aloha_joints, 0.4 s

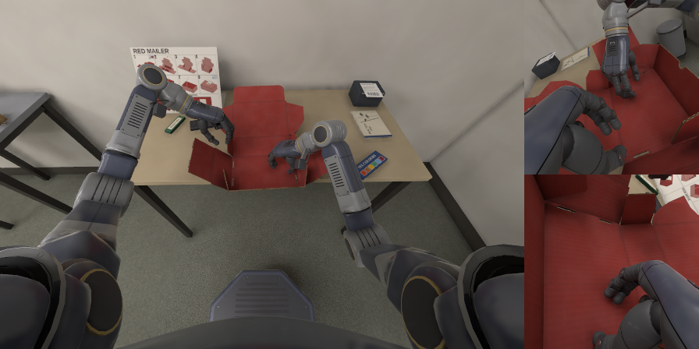R joints 18 34 -33 90 41 -89 -34, 509 -72 778, 0 -2 -100, 52 85 -2, 44, tips 15 17 124, 24 76 125, 6 76 125, -10 40 66, -21 39 60. L joints 30 64 -45 60 90 -97 -55, 542 135 883, -16 -20 -97, -16 97 -17, 20, tips 16 -31 123, 23 -66 125, 6 -67 124, -10 -41 65, -21 -39 58. Torso joints 468. Base. Head 0 55. Camera 104 1 1318, 57 0 -82, 0 -100 0
[0.517, 1.125, -0.785, 1.053, 1.579, -1.699, -0.956, 0.21, 0.016, -0.031, 0.123, 0.023, -0.066, 0.125, 0.006, -0.067, 0.124, -0.010, -0.041, 0.065, -0.021, -0.039, 0.058, 0.306, 0.599, -0.568, 1.563, 0.719, -1.545, -0.592, 0.46, 0.015, 0.017, 0.124, 0.024, 0.076, 0.125, 0.006, 0.076, 0.125, -0.010, 0.040, 0.066, -0.021, 0.039, 0.060, 0.468, 0.000, 0.000, 0.000, -0.002, 0.961]

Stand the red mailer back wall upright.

[0.254, 1.360, -0.806, 0.473, 1.570, -1.778, -1.272, 0.31, 0.015, -0.024, 0.125, 0.024, -0.069, 0.126, 0.006, -0.069, 0.126, -0.010, -0.040, 0.066, -0.021, -0.039, 0.059, 0.303, 0.595, -0.578, 1.543, 0.703, -1.553, -0.594, 0.46, 0.015, 0.017, 0.124, 0.024, 0.074, 0.125, 0.006, 0.077, 0.125, -0.010, 0.040, 0.067, -0.021, 0.039, 0.059, 0.467, 0.000, 0.000, 0.000, -0.002, 0.961]
